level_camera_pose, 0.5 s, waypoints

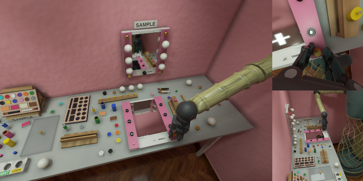R 221 688 319, 0 100 -1, 93 0 -37, 36. Camera 1541, 0 72 70, 100 0 0
R555672330500600499593500463036

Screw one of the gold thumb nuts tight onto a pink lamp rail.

R555672330500600500577500563036
